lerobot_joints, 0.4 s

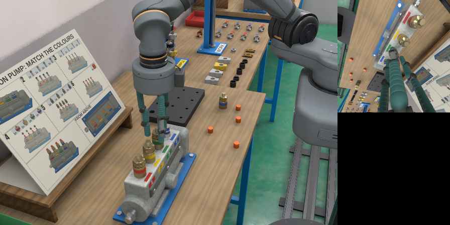R joints 29 -77 40 80 -19 70 -132, 484 247 941, 0 0 -100, 32 95 0, 37. Torso joints 751. Base. Camera 182 950 1512, 30 -78 -56, -94 -34 -3
{"j1.pos": 28.8, "j2.pos": -77.5, "j3.pos": 40.2, "j4.pos": 80.5, "j5.pos": -19.5, "j6.pos": 69.6, "j7.pos": -131.9, "grip.pos": 29, "t1.pos": 750.8, "forward.pos": 0.0, "left.pos": 0.0, "turn_left.pos": 0.0}

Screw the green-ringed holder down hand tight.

{"j1.pos": 28.9, "j2.pos": -77.5, "j3.pos": 40.2, "j4.pos": 80.5, "j5.pos": -19.5, "j6.pos": 69.6, "j7.pos": -131.6, "grip.pos": 13, "t1.pos": 750.8, "forward.pos": 0.0, "left.pos": 0.0, "turn_left.pos": 0.0}
